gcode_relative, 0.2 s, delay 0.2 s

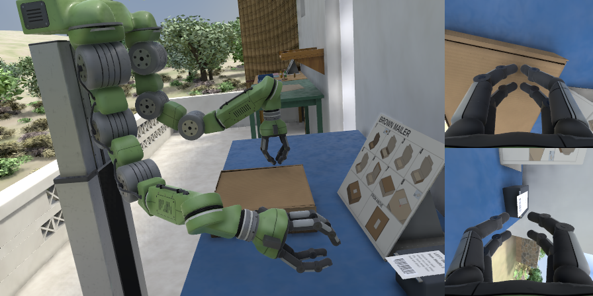R 585 -475 133, 92 9 -39, 38 4 92, 30, tips 18 -23 147, 18 23 146, -18 23 147, -18 -22 147. L 501 152 122, 0 0 -100, 98 18 0, 4, tips 18 10 147, 18 -10 146, -18 -10 147, -18 10 146. Base. Camera 500 -1163 544, -14 95 -26, 99 11 -12

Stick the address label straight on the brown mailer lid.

T1 G91 G1 X23.6 Y0.2 Z-15.6 A-0.2 B-3.0 C0.5 S29.9
T2 G91 G1 X0.0 Y0.0 Z0.0 A0.0 B0.0 C0.0 S4.1
